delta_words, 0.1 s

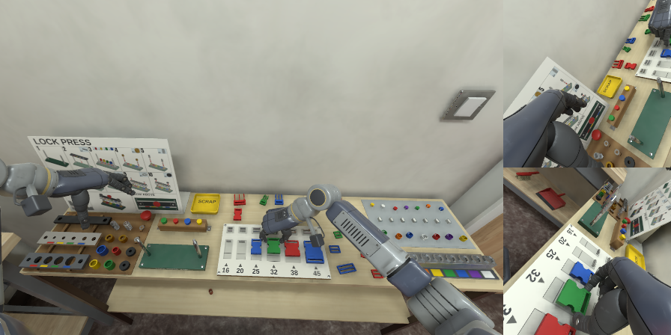R 70 644 329, 0 100 0, -100 0 3, 22, tips 15 21 124, 15 71 125, 7 45 63, -10 42 56, -22 42 51. L -348 437 310, 0 100 0, -54 0 -84, 96, tips 15 12 123, 21 -106 124, 4 -106 125, -13 -107 122, -28 -104 102. Base. Camera 1481, 0 70 71, 100 0 0

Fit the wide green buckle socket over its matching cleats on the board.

R left 1 down 7 close 16t501514497i502487497m500500500r499500501l500500500 B500500500
